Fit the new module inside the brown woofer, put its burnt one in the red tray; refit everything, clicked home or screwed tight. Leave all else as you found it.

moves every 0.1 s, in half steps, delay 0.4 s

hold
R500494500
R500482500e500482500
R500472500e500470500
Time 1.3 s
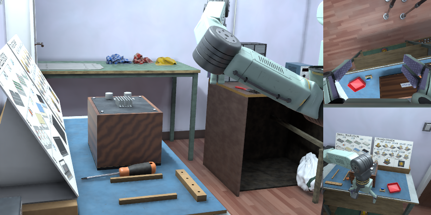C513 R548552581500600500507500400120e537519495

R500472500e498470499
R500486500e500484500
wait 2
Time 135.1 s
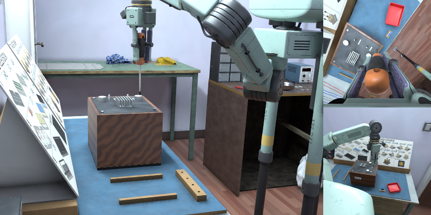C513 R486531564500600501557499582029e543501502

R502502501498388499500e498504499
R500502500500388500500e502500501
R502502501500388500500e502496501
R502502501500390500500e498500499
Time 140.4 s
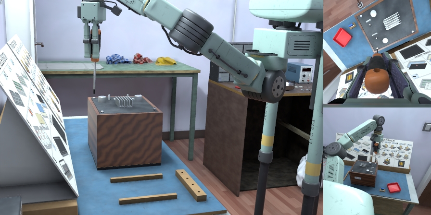C513 R451529554500600500482500402029e522509516

R498504499501392498500
R498504499501390498500
R498502499500388500500e513476505
R498502499500390500500
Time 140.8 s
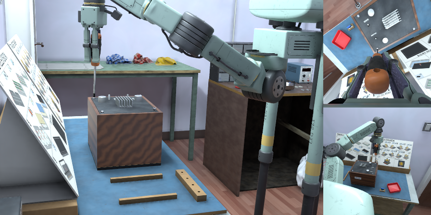C513 R451532554499600500485500401029e522510515

R498502499500390500500
R498502499500390500500
R500502500500392500500e505488503
R500502500500390500500e502496501
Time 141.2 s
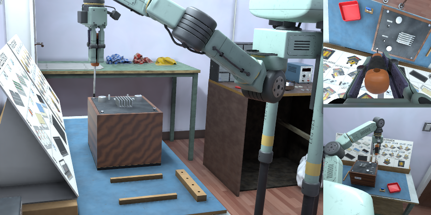C513 R451532554500600500562500421029e525506516

R498502499500390500500e502498501
R498502499500388500500e498504499
R500502500498392499500
R500502500498392499500e503500499
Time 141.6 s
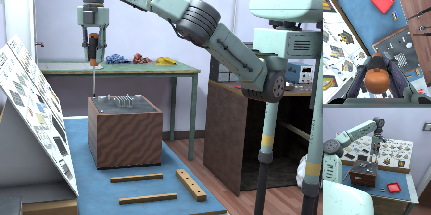C513 R451532554500600500600500490029e527503517

R501502498500390500500e499502497
R501502498500388500500e501500498
R501502498500388500500e499504497
R500502500498388499500
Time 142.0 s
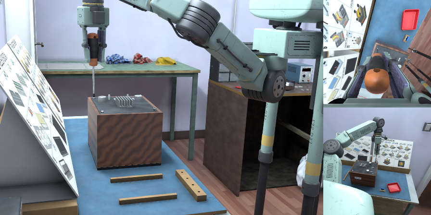C513 R450532554500600500575500566029e527502517

R500502500498388499500e498504499
R502502501500388500500
R503502499500390500500e504498497
R502502501500388500500e499504497
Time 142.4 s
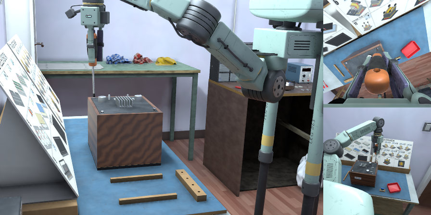C513 R451532553500600500504500600029e527502517

R500502500501388498500
R500502500501392498500e498504499
R500502500500390500500
R500502500500388500500e505490503
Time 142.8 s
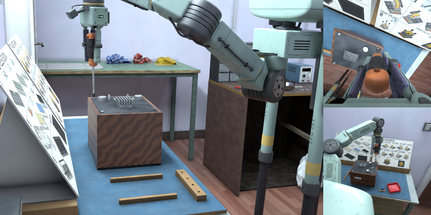C513 R451532554500600500423500563029e527502516

R500502500500390500500
R499502502500398500500e503492504
R499502502498436499500
R500502500501476498500
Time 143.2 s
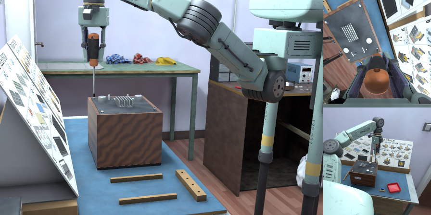C513 R451532554500600501401500487029e528501517

hold
R500502500500500500500
hold
hold
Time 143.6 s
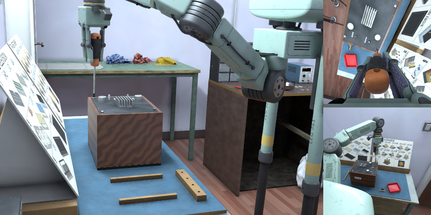C513 R451532554500600500424500435029e529500517

R500496500500512500500
R500492500501526498500
R500490500500558500500
R500496500500588500500
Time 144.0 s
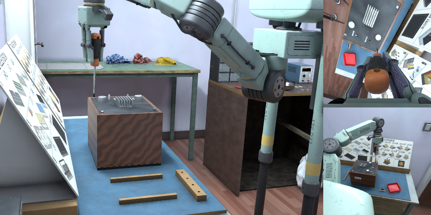C513 R451532554500600500425500433029e529499517

R501498498500602500500
R499500497500606500500
R500500500500606500500
R500500500500606500500
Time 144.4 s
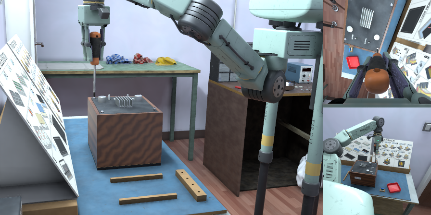C513 R451530554500600501413500451029e528500517

R500500500500604500500
R500500500500608500500
R498500499500606500500
R498498499500606500500
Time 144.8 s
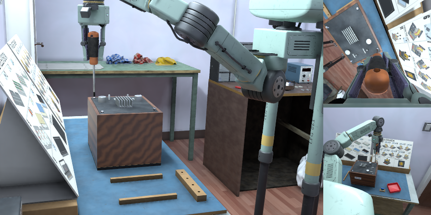C513 R451530553500600501403500525029e525505516

R500500500500604500500
R500500500500604500500e496506498
R499500502500606500500
R499498502500606500500e502500501
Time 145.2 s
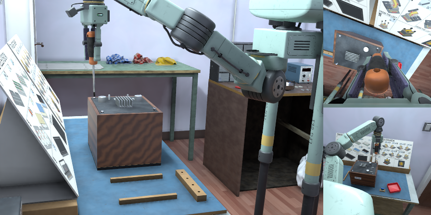C513 R451530553501600500458500591029e522509516

R499500502500608500500e502498501
R500498500500606500500e502498501
R500500500500606500500e500500500
R500500500500608500500e500500500
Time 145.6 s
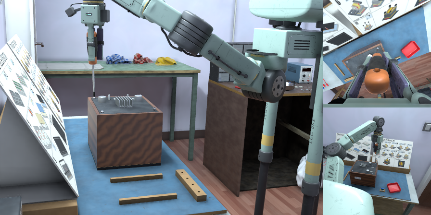C513 R451530553501600500523500597029e522510516

R499500502500606500500
R499500502500608500500e500500500
R500500500501606498500
R500498500501606498500e502498501
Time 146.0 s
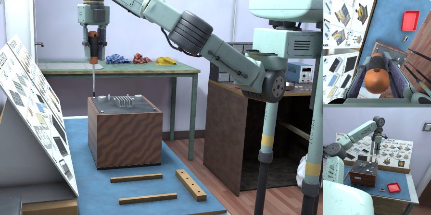C513 R451530554500600499589500545029e522510516

R500500500500606500500
R502500501500602500500e501500498
R502506501500580500500
R500510500500544500500
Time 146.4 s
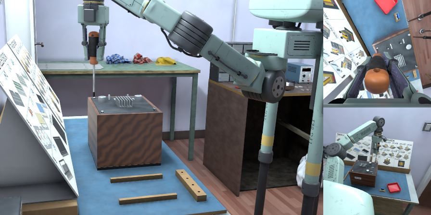C513 R451530554500600499597500477029e522510516

R500508500500478500500
R500502500500420500500
R498502499500394500500
R498502499500390500500
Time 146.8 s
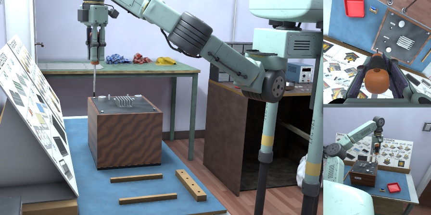C513 R451531554500600500560500420029e522511516

R498502499500390500500
R501502498500388500500
R501502498500386500500
R501502498500390500500
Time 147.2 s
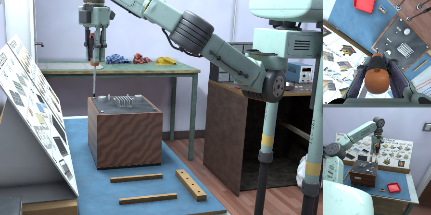C513 R451532554500600500587500451029e523509515

R500502500498392499500
R500502500498390499500
R500502500498390499500e503494504
R501502498500388500500
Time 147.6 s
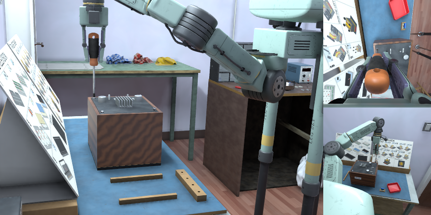C513 R451532554500600500592500540029e525505516

R501502498500388500500e498502499
R501502498500390500500
R500502500498390499500e502496501
R500502500498390499500e497502501
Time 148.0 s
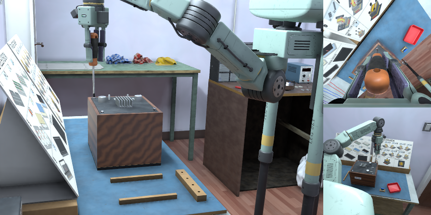C513 R451532554500600500544500590029e527502517

R500502500498388499500
R500502500500388500500e499504497
R500502500500388500500
R500502500500388500500e499504497
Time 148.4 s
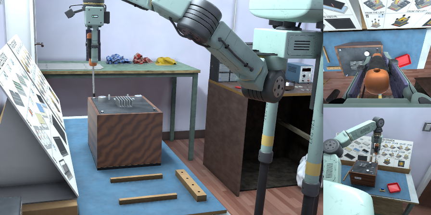C513 R451532554500600500455500589029e527502517

R500502500500390500500e499506497
R500502500500390500500
R500502500500392500500
R500502500500396500500e504488505
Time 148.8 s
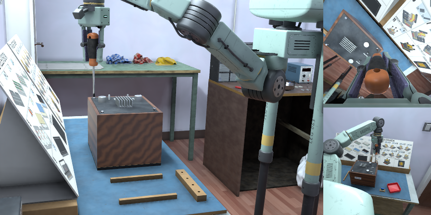C513 R451532554500600500407500537029e527502517

R500502500498434499500
R500502500499474497500
R500502500
hold
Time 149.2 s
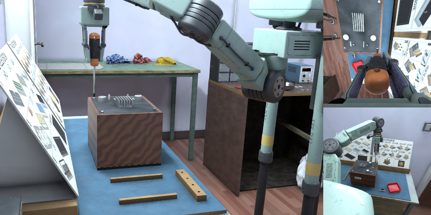C513 R451531554499600501409500458029e528500517

R500500500500502500500
R500496500500510500500
R500490500500526500500
R500490500500558500500
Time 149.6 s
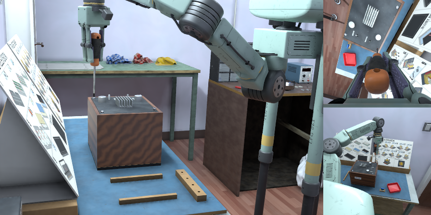C513 R451531554500600500425500433029e528500517

R500496500500588500500
R500500500500604500500
R501500498500606500500
R500500500500606500500
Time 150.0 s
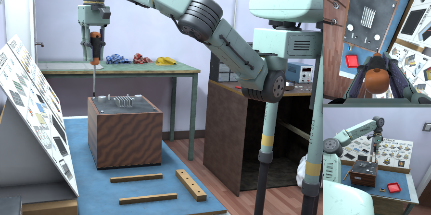C513 R451530554500600501417500444029e528500517

R500500500500606500500
R500500500500606500500
R500500500500604500500
R498500499500606500500
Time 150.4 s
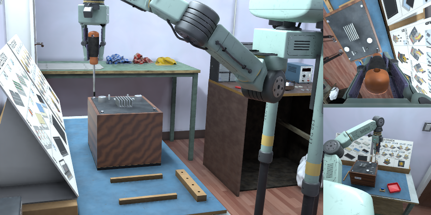C513 R451530553500600501401500515029e526504517

R498500499500606500500
R500500500500606500500
R500498500500606500500e498504499
R499498502500606500500
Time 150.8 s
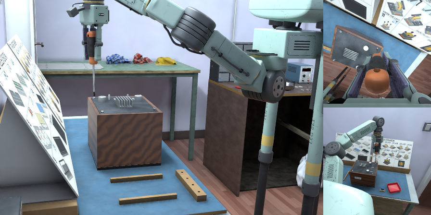C513 R451530554501600500441500580029e523507516

R499500502500606500500e502498501
R500502500500606500500
R500498500500606500500e503498499
R499498502500604500500
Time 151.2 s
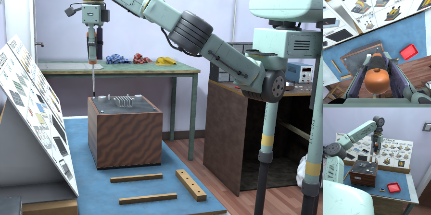C513 R451530553501600500514500599029e522510516

R500500500500606500500e500500500
R500502500500608500500e503500499
R500500500500606500500e503498499
R499498502500606500500
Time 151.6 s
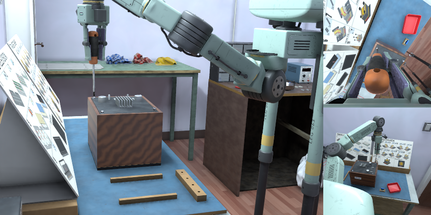C513 R451530554500600499579500561029e522510516

R500498500501606498500e500500500
R500500500501606498500
R502500501500600500500e501500498
R502506501500578500500
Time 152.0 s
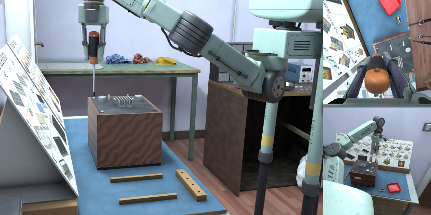C513 R451530554499600499599500487029e522510516

R500510500500542500500
R498508499500480500500
R500502500500422500500
R500502500500394500500
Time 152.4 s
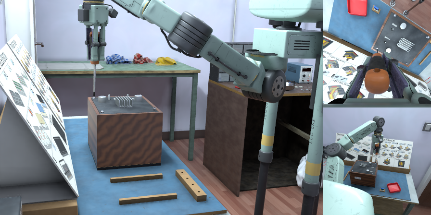C513 R451531554500600500560500420029e522511516

R498502499500390500500
R498502499500390500500
R499502497500390500500
R501502498500390500500
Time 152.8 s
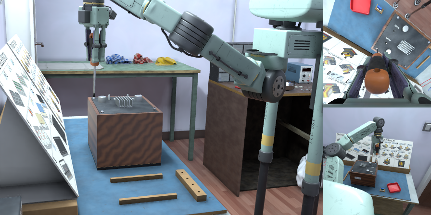C513 R451531554500600500582500443029e522510515

R501502498500388500500
R500502500498386499500
R500502500498390499500
R500502500498388499500e504492505
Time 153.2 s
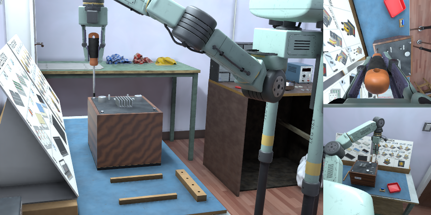C513 R451531554500600500596500529029e525506516

R501502498498388499500
R501502498500390500500e496504498
R501502498500390500500
R501502498500388500500e498502499
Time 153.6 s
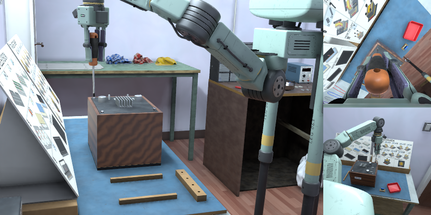C513 R451531554500600500543500590029e527502517

R500502500498390499500e500502500
R500502500498388499500e499500502
R500502500500390500500e496504498
R502502501500388500500
